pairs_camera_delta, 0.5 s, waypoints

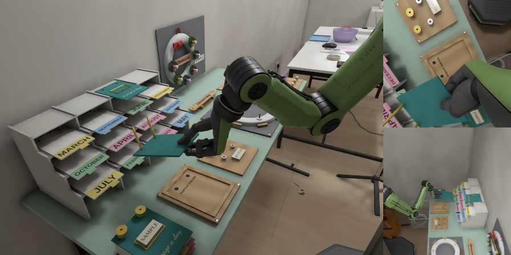R -18 41 589, -89 32 33, 45 75 48, 0, tips 16 40 123, 23 54 125, 6 51 124, -10 42 56. Base. Camera 518, -5 -85 -53

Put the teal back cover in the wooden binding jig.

position x=+78 y=+75 z=+35 rotation rx=-4.9 ry=+3.5 rz=-1.9 thumb thumb_x=+9 thumb_y=+52 thumb_z=-42 index index_x=-7 index_y=-30 index_z=-18 middle middle_x=-2 middle_y=-24 middle_z=-17 ring ring_x=+0 ring_y=+0 ring_z=+0 | base forward=+1 left=+0 turn_left=+0.0
